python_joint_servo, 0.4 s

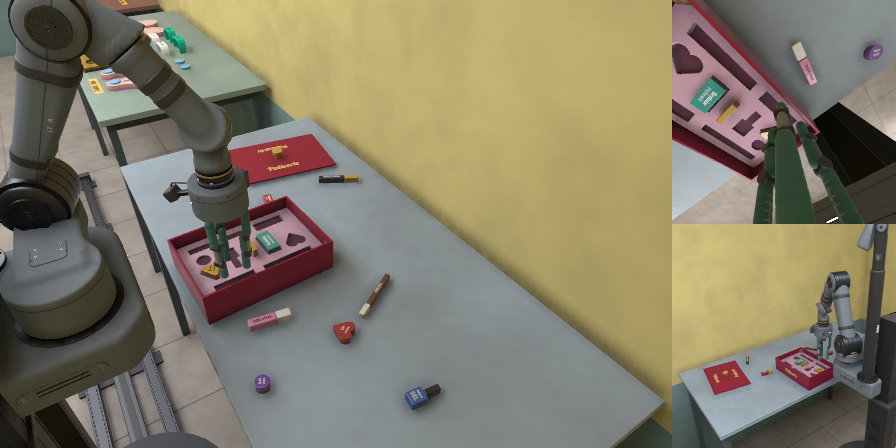R joints -86 105 17 129 -10 39 -32, 333 67 112, 0 0 -100, 4 -100 0, 39. Torso joints 720. Base. Camera 152 -615 755, 41 66 -63, 85 -53 0
arm.servo_j([-1.508, 1.840, 0.299, 2.251, -0.169, 0.684, -0.555])
arm.gripper.move(0.039)
torso.move(0.720)
base.move(0.000, 0.000, 0.000)

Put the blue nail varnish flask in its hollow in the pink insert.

arm.servo_j([-1.222, 1.841, 0.448, 1.995, -0.203, 0.806, -0.879])
arm.gripper.move(0.046)
